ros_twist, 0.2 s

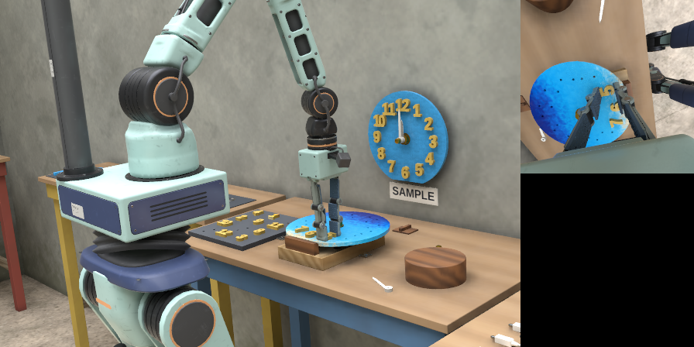R 388 -58 77, 0 -1 -100, -100 -4 0, 29. Base. Camera -623 -1126 535, 60 77 -21, 77 -63 -8

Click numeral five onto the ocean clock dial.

twist: {linear: {x: -0.004, y: 0.002, z: 0.035}, angular: {x: 0.00, y: 0.00, z: 0.00}}
gripper: {position: 0.000}
cmd_vel: {linear: {x: 0.000, y: 0.000}, angular: {z: 0.00}}
